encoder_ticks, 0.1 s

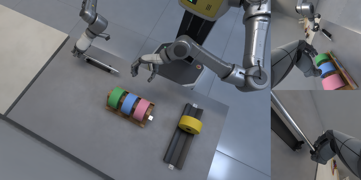R joints 43 68 -45 98 -150 65 -153, 684 -441 845, 16 -52 -84, 98 16 9, 27, tips 15 29 134, 25 72 135, 6 72 135, -11 66 131. L joints 64 41 -58 119 46 -64 -2, 651 -4 985, 55 7 -83, -15 99 -2, 56, tips 13 -15 134, 25 -87 136, 6 -87 135, -12 -88 131. Torso joints 665. Base. Camera 985 186 1734, -31 -22 -92, -59 81 1
2541,2827,1539,3162,340,2784,303,27,15,29,134,25,72,135,6,72,135,-11,66,131,2779,2518,1391,3403,2573,1320,2021,56,13,-15,134,25,-87,136,6,-87,135,-12,-88,131,665,0,0,2048

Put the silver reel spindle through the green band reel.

2608,2809,1505,3087,390,2759,276,12,18,64,121,22,51,128,6,59,130,-11,62,129,2778,2518,1390,3402,2573,1322,2020,56,13,-15,134,25,-87,136,6,-88,135,-12,-89,131,665,0,0,2048
